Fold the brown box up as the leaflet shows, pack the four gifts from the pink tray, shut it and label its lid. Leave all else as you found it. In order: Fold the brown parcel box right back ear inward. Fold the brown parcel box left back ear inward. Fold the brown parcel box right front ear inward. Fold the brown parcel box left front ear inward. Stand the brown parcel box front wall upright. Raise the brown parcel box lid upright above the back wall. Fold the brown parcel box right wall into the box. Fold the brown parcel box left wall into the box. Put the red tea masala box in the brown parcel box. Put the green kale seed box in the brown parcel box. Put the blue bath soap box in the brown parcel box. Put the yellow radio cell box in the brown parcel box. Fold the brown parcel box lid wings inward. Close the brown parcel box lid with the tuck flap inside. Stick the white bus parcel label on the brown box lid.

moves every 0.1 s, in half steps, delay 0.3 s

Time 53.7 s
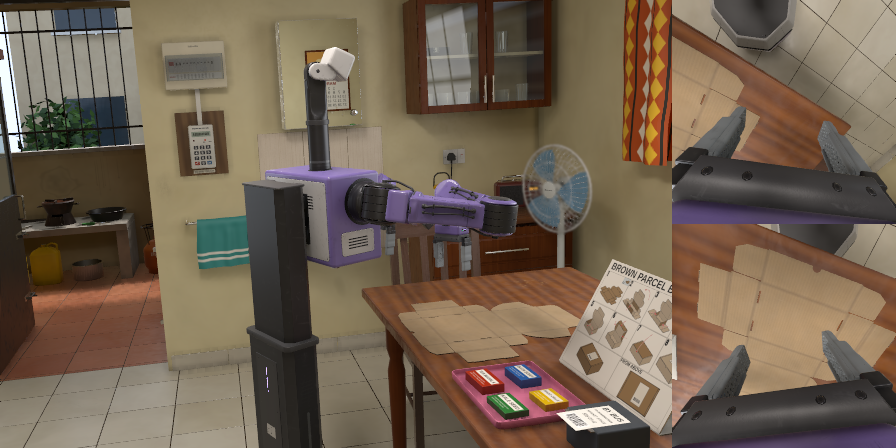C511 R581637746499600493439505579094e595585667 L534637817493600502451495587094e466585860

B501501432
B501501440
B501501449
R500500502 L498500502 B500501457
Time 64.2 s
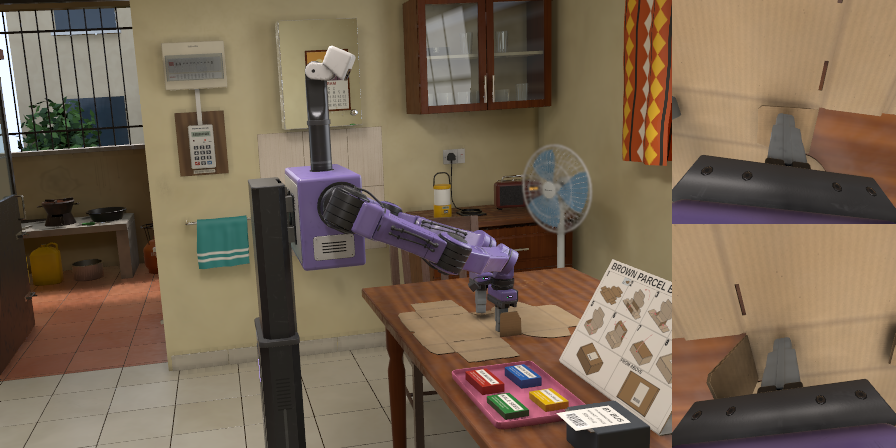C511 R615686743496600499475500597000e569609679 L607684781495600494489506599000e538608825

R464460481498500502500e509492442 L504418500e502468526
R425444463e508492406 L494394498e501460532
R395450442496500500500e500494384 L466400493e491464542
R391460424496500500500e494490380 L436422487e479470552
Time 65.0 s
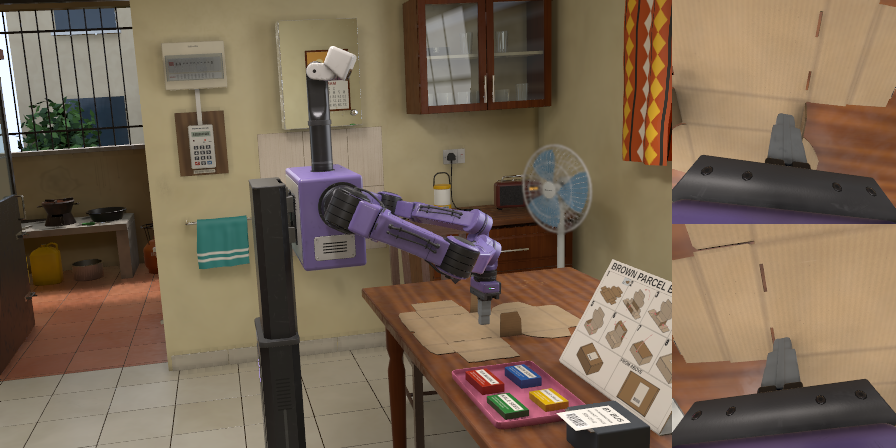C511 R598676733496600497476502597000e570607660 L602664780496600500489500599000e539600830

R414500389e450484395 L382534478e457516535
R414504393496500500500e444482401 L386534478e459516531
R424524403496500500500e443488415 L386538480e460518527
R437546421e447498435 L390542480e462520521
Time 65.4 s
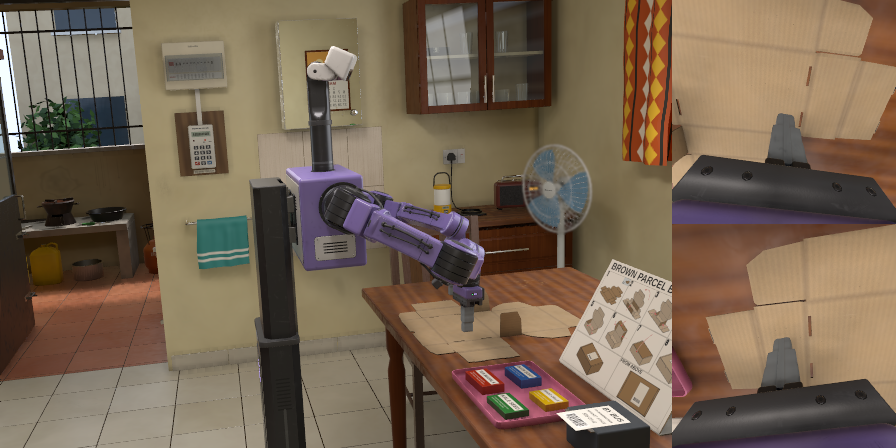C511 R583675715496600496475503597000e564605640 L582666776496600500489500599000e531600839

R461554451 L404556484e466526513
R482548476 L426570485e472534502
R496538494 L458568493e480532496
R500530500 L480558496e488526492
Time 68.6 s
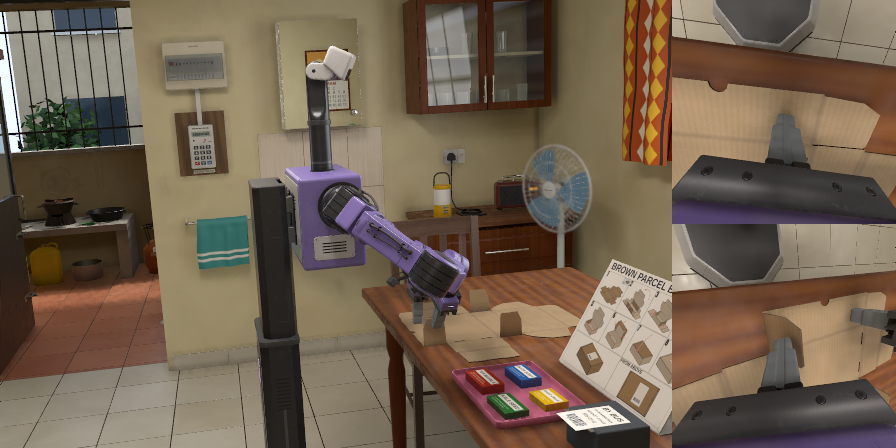C511 R564673724484590541478457587000e551606623 L555686771496600500489500599000e520610843

R500544524452500487500e544520605
R500538516456500489500e534516597
R500528508468500493500
R502512506482500496500 L500514502
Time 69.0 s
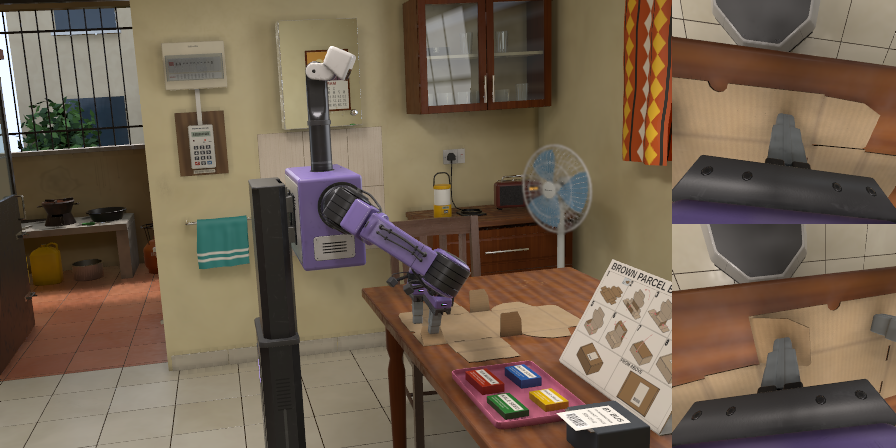C511 R562681732490598517476481595000e560611638 L555686771496600500489500599000e520610843

R500476510 L500492506
R500438516e520472512 L498472518
R498404522e526458510 L493462548502500504500
R496402518e524456510 L485462580
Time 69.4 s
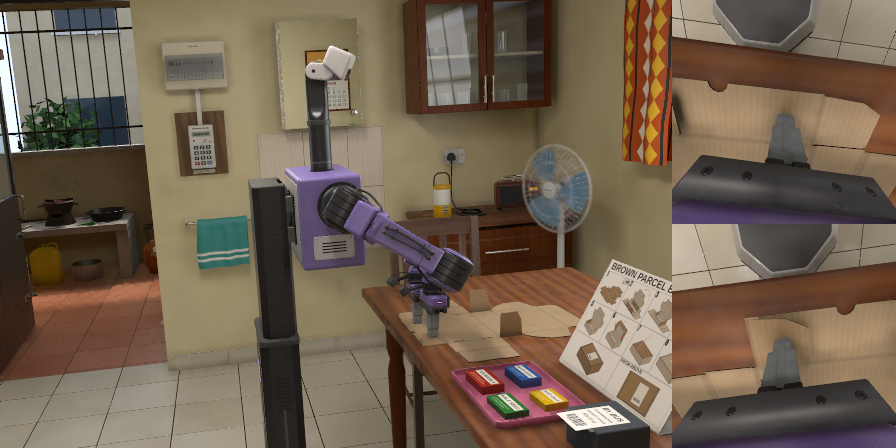C511 R562684733495600499476500597000e564613651 L555686771496600500489500599000e520610843

R496448504e510478502 L480472602504500502500
R500506488e496502490 L480478610504500500500
R504560480e482528484 L482482610506500500500
R504582480500500500500e476538488 L482486608506500500500
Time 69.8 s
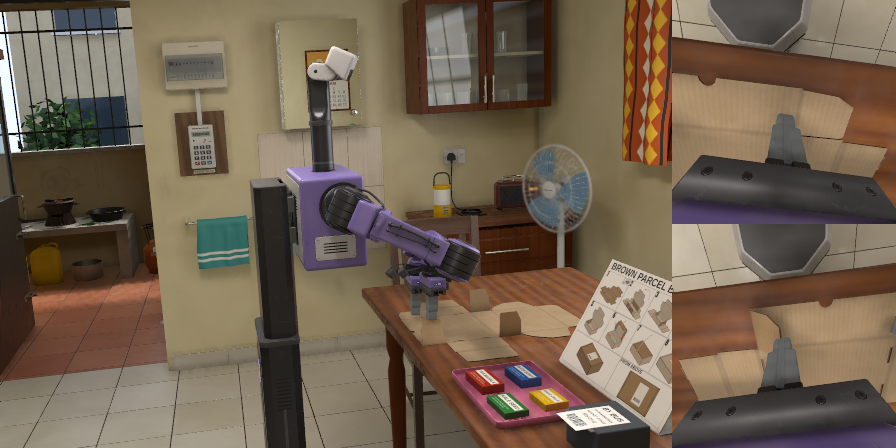C511 R562669736495600499476500597000e568607653 L554680780495600501489499599000e517605848

R502578488e478536496 L484506594506502502500
R500564494e482530500 L485530578
R500550500 L491546548
R500540500 L496544524
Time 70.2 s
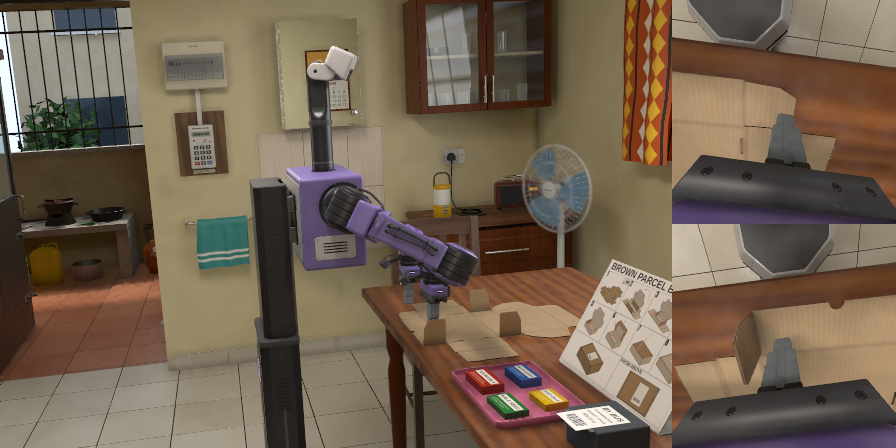C511 R562678734494600499476500597000e567609652 L550677799495600503489496599000e503597858

R500526500 L500538504
L500530498
L502522500
hold
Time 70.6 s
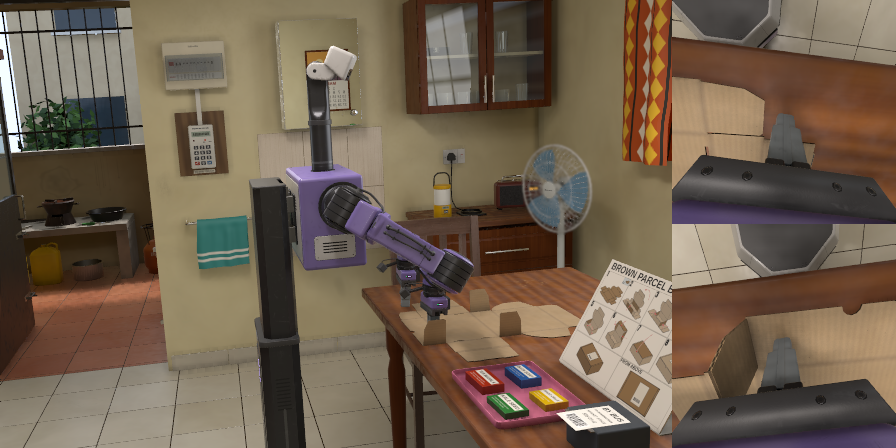C511 R562686734495600499476500597000e564613652 L549684808494600504490495599000e497595859

hold
L502506502
hold
L504506498
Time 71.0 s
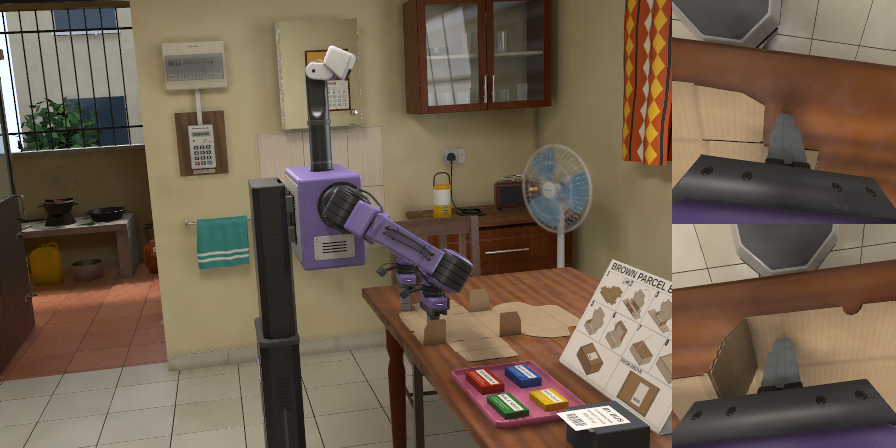C511 R562686734496600499476500597000e564613652 L549686807495600504490495599000e498596859

L508506484
L511504468
R500518500 L513504464
L512502472
L508494486e500508498
L506484492
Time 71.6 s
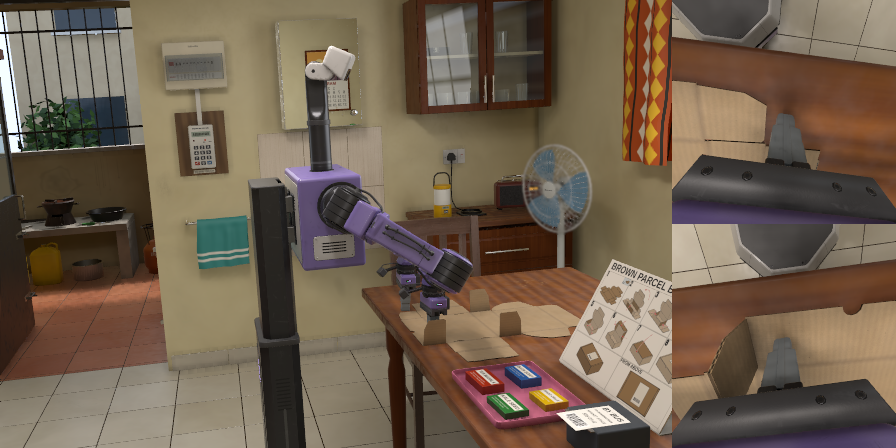C511 R562686734496600499476500597000e564613652 L549686806494600505489494599000e500597858

L506470490490502498500
L508460486482502498500
L508452476470502497500
L509450470462500497500
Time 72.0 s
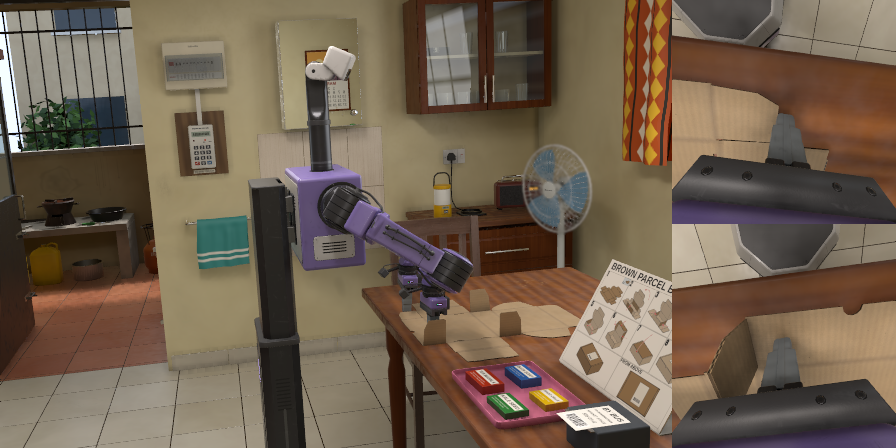C511 R562686734496600499476500597000e564613652 L550685803494600506489494599000e501599857

L509452460456500495500
L511458450454500495500
L513468442452500495500
L515478438454500497500
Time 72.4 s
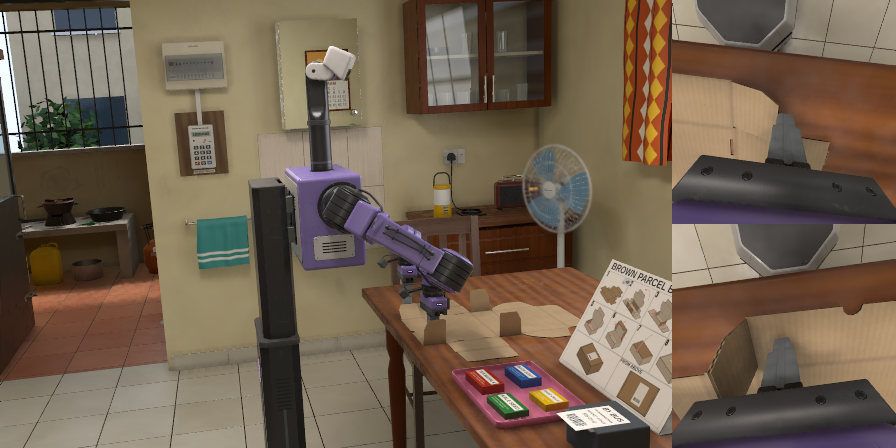C511 R562686734496600499476500597000e564613652 L550678801495600493490507599000e497594860

L515490440462500497500
L515500440474500496500
L513514442488500498500e526532488
L513524444502500500500
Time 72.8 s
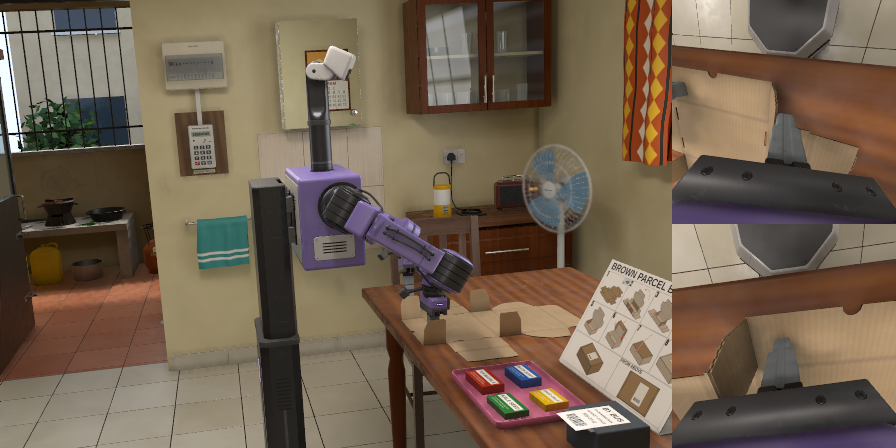C511 R562686734496600499476500597000e564613652 L552672792498594466490534594000e493591861

L511534450518500504500
L509538454530500503500
L509544462542500505500
L507544468546500505500
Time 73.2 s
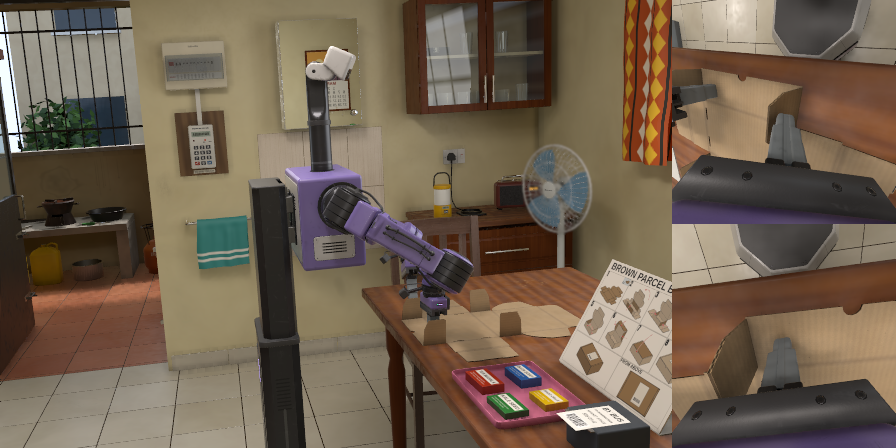C511 R562686734496600499476500597000e564613652 L554673782499590456491543590000e496595860

L508544478548500505500e585540441
L506540486546500503500e575534441
L506530494534500503500e551524455
R500512498 L504514498520500502500
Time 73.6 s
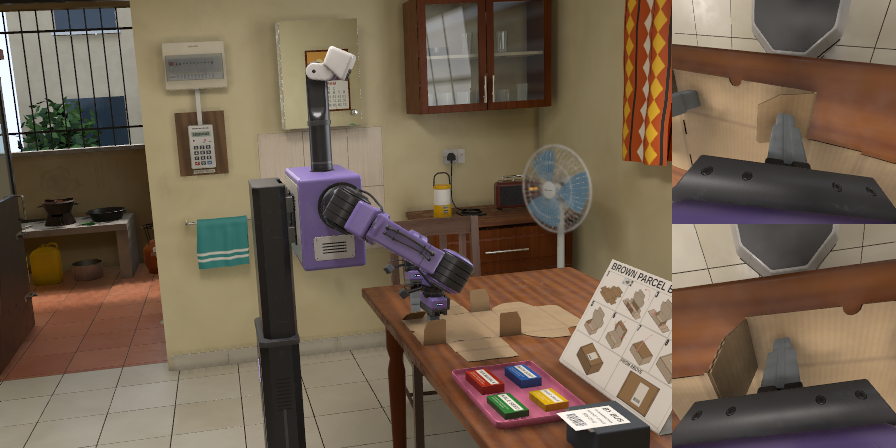C511 R562686734496600499476500597000e564613652 L555680774497597477490523597000e510602853

R500482498e504494496 L504486500
R502448502500498504500e512480496 L504456500500502500540
R518428518500490502500e520470510 L504422500498508500540
R535428533500478500500e525468530 L498404498498520500540
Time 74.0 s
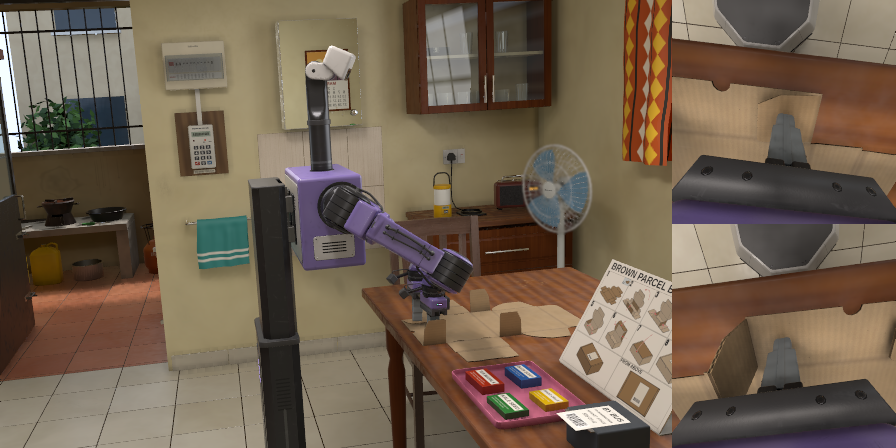C511 R562686734496600499476500597000e564613652 L555684773495600499490500599000e521607845

R541452541500458500500e521480542 L496414500498546500540
R541470539502442500540e515490540 L500436502498570498536
R539484537502432498540e509496536 L500456508498588498500
R537490533504428498540e505500534 L498464512498594498500
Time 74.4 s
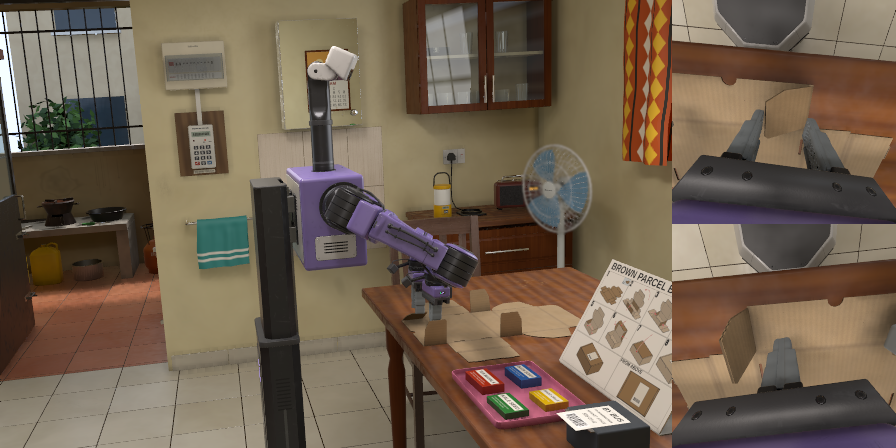C511 R565676736495600499471500596000e567609653 L556673772495600500494500600052e522602846

R535494533502428498531e503502536 L492472522498594498500
R535498533502428498500e503504536 L487480530498594498500
R535500535502428498500e501506536 L487492538498594496500
R537502535504428498500e501506534 L487498540498594496500
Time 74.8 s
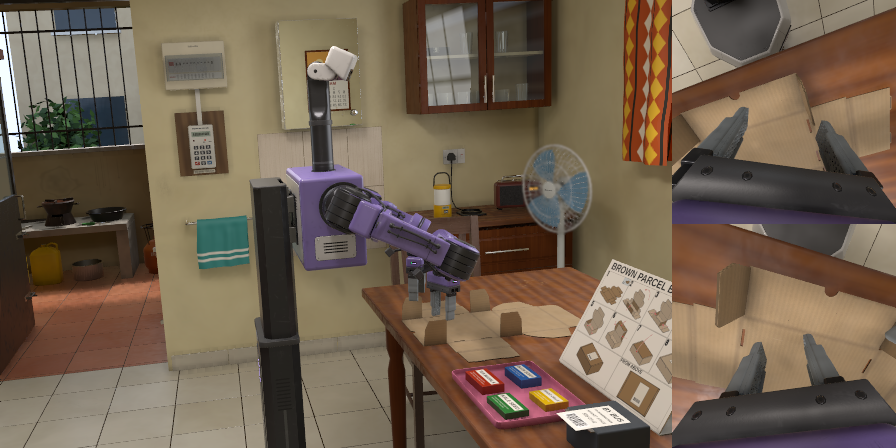C511 R572672742496600498438499578049e569608660 L556664773497600500540501592088e521598848

R537502535504428498500e499506534 L487500540498594496500
R535508533504426498500e497508536 L487504538500590498500
R533514531502426498500e495508534 L490518526500564498500
R528526528502430498500e491514530 L494538512
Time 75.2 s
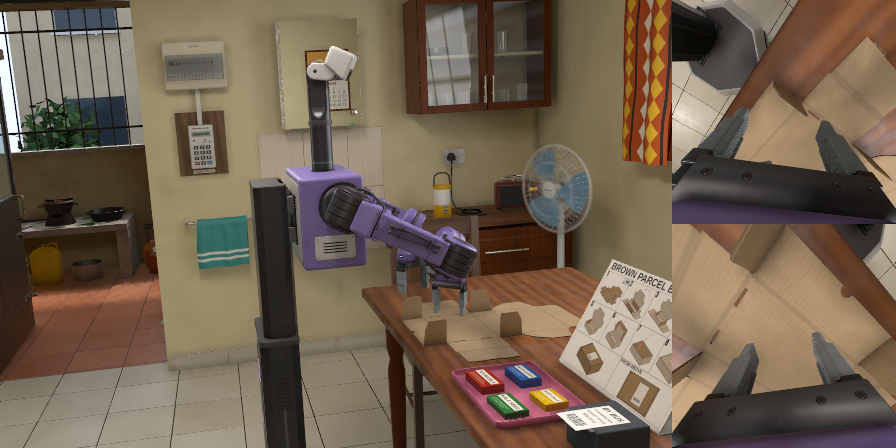C511 R578672749498600498411499545070e569609666 L553661779499600500583501556088e515596853

R520550520502442498500e484524524 L498550502
R512570510502458498500e480532516 L500554500
R504570504502476498500e482528510 L500552500
R500556500e486522506 L500552500
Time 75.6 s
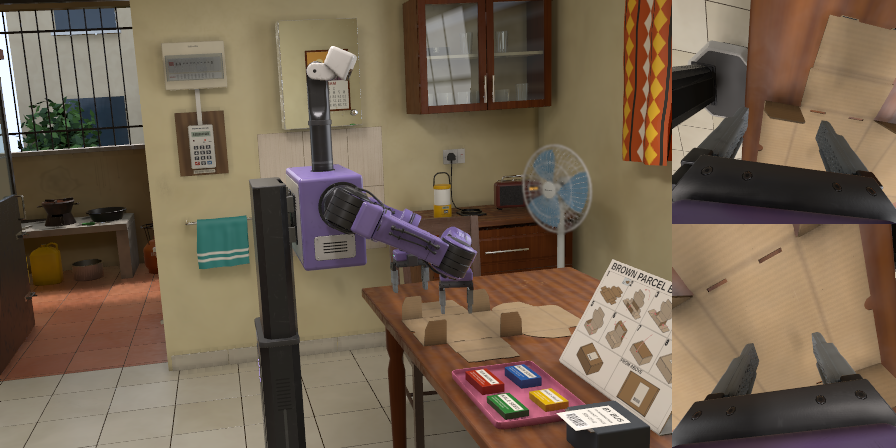C511 R584674754499600499400499502070e569610673 L552664784500600500599500517088e509596856

R500538500e490516504 L498552500
R500528500 L498550500
R500524500 L500536498
hold
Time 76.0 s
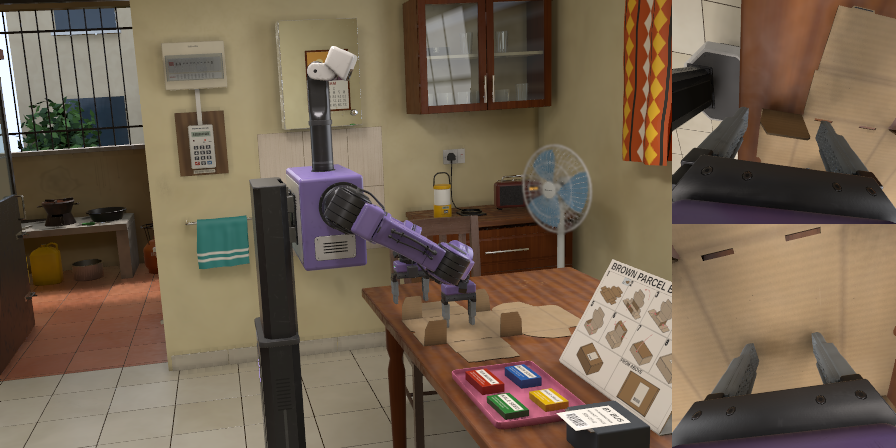C511 R585685756500600500402500483070e566615676 L552673784500600500599500517088e509600854

hold
hold
hold
hold
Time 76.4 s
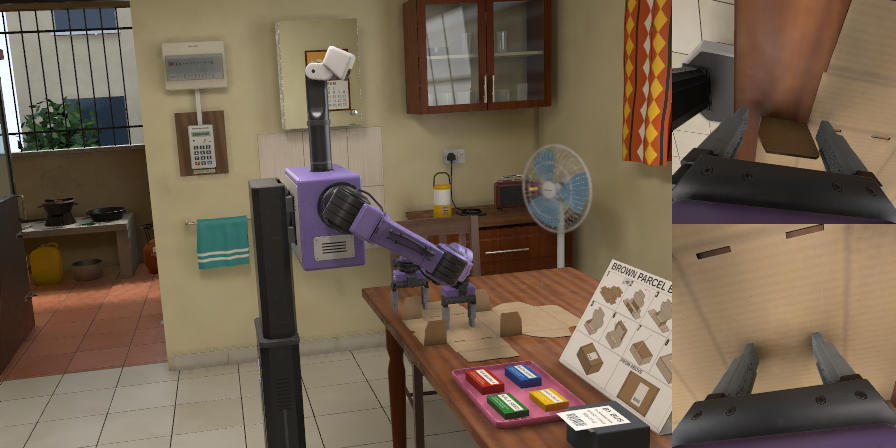C511 R585686756500600500402500482070e565615676 L551679784500600500599500517088e509603853

hold
L506502504
hold
L506502504
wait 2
L518502504
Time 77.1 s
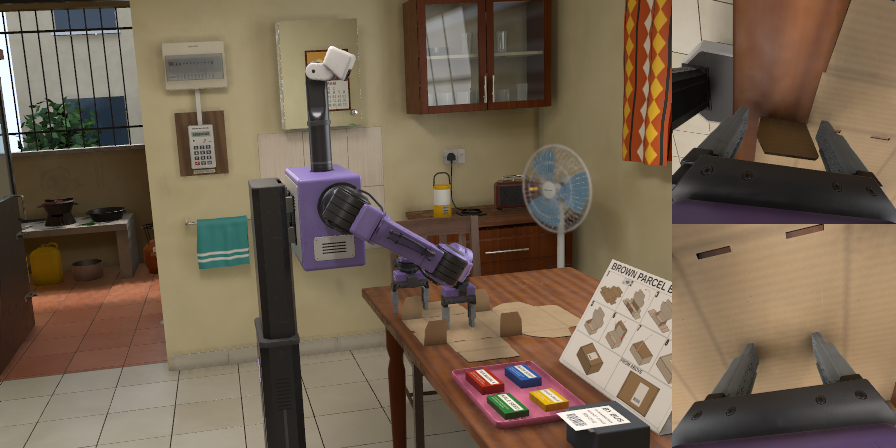C511 R585686756500600500402500482070e565615676 L551680784500600500599500517088e509603853

L532500503
L538490505500502502500
L534478503
L534466505
L540464507
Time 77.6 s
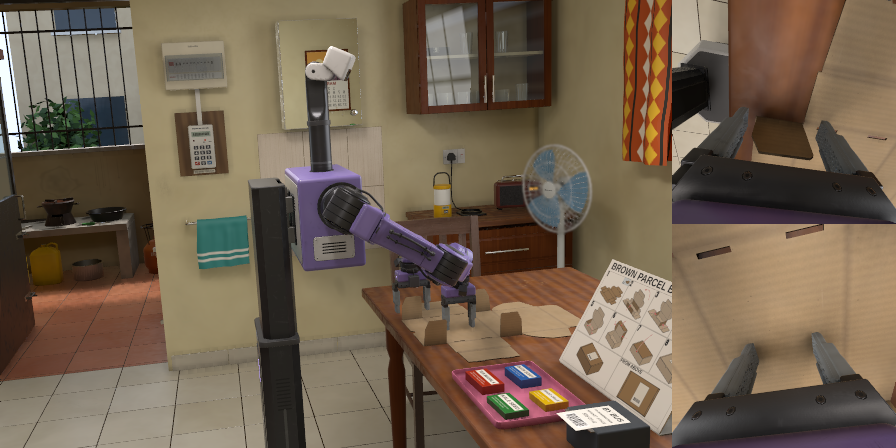C511 R585686756500600500402500482070e565615676 L553679785500600500599500517088e510603853

L548464509e512490498
L552466511
R498524498 L558470511
L560476511
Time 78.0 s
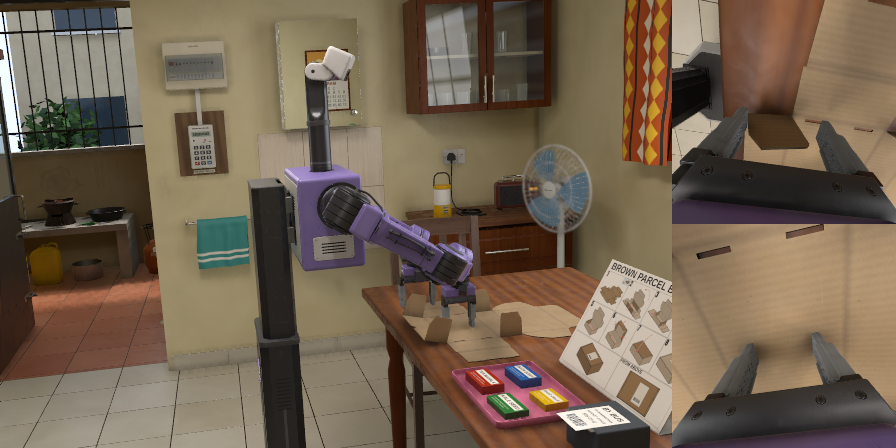C511 R586686756500600500402500483070e565615676 L558675785499600500599501516089e513601852

L564484513
L566492513
L566500513e524506484
L562508513e520512484
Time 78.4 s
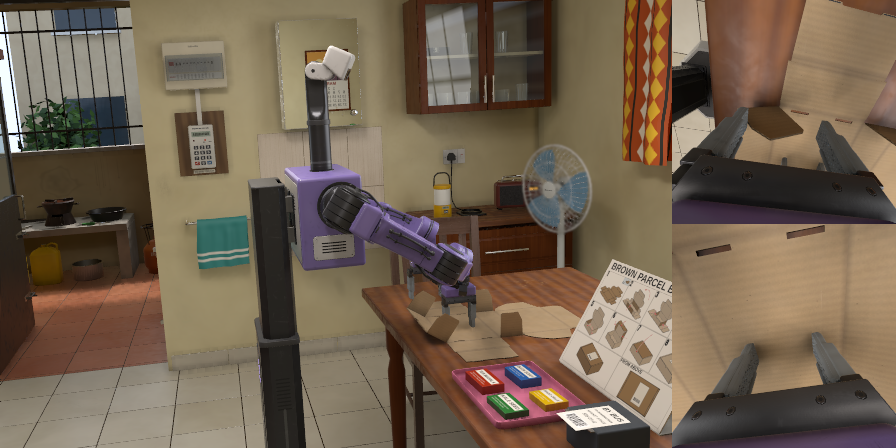C511 R586686756500600500401500483070e565615676 L566669786498600500599502516089e516599851

L556514511
L548518509
L538518507
R498518498 L530516507
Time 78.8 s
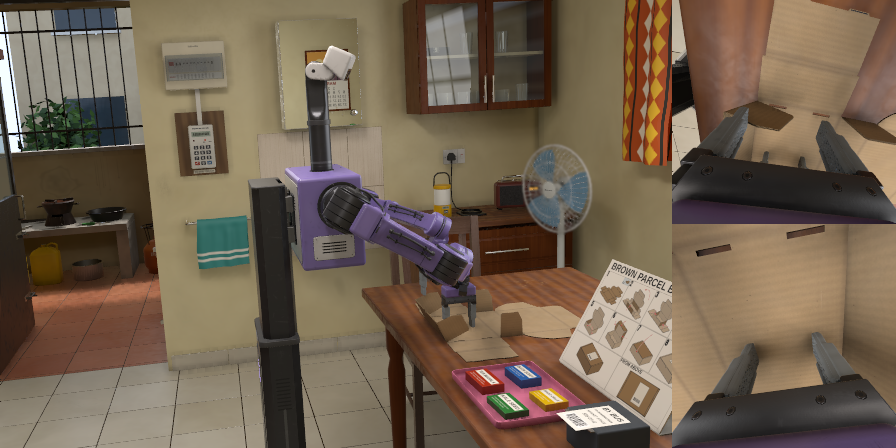C511 R586686756500600500401500483070e565615676 L576667788498600500599502516088e521599849

R500494496 L520512506
R500462494500502500480e510486486
R492422492e518472478
R476390494e524460474
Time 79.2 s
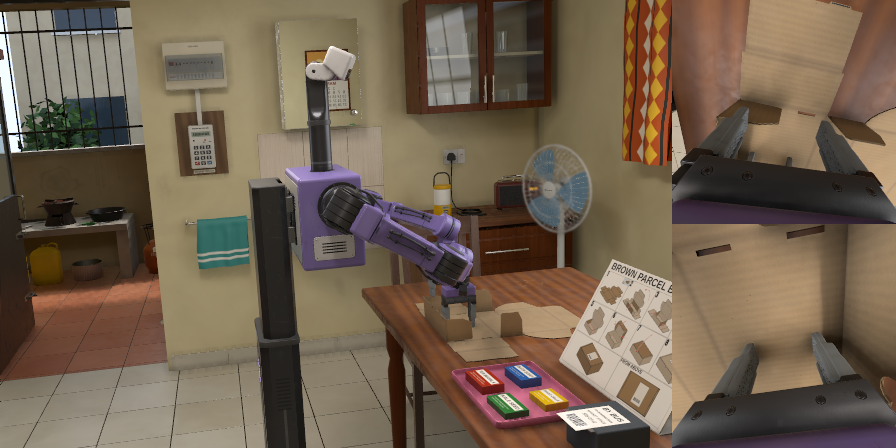C511 R586686756500600500401500483070e565615676 L582669789498600500599502516088e524600846

R442392491e524458472 L500506500
R414406485e520462472
R396442482e512478476
R400474482e504492484
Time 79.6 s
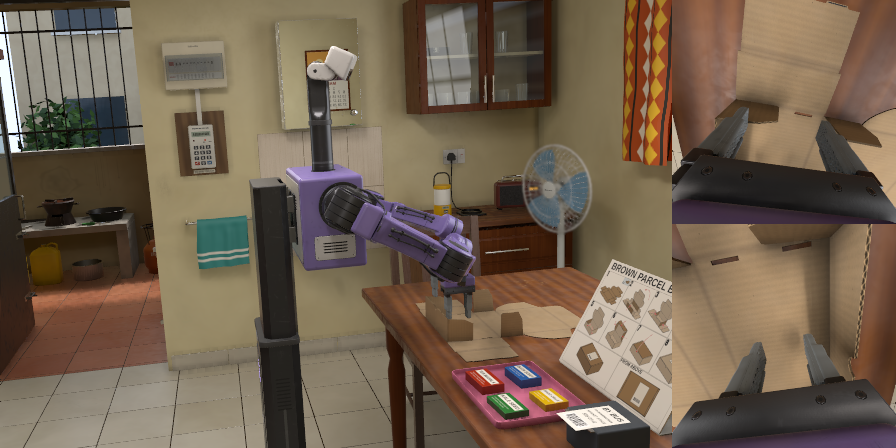C511 R584675755500600501401500484050e568612673 L584669789498600500599502516088e524600846

R430510487e496508492
R466532495e490518498
R494560498e484532502
R504580500498500502496e478540502
